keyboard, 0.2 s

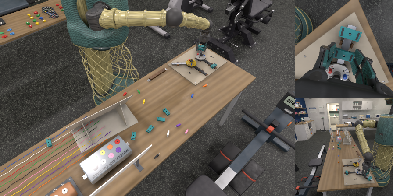R 490 1178 1482, 0 100 0, 99 0 -16, 55. Base. Camera 1232, 0 79 61, 100 0 0

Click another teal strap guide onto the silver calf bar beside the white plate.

> a1 f5 s3 x10
